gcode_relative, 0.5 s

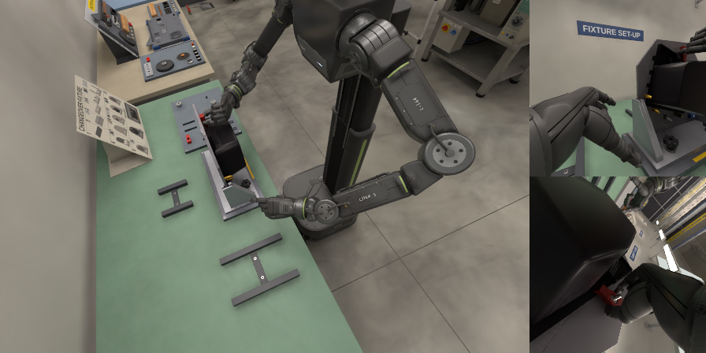R 525 38 1179, 100 3 1, -3 100 0, 11, tips 14 23 104, 13 56 106, 6 37 53, -9 35 47, -18 35 43. L 444 312 1033, 30 -73 -62, -89 2 -45, 61, tips 13 11 103, 13 -89 104, 6 -37 63, -8 -34 55, -18 -33 50. Base. Camera 522 691 1701, -13 -56 -82, -92 38 -11

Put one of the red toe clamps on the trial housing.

T1 G91 G1 X0.0 Y0.1 Z-0.6 A0.0 B0.0 C0.0 S21.1
T1 M100 (thumb) -1.1 -2.7 -0.2
T1 M100 (index) 1.0 -0.3 0.0
T1 M100 (middle) -1.0 0.2 4.1
T1 M100 (ring) 0.1 -1.2 5.4
T1 M100 (little) -0.2 -0.9 2.1
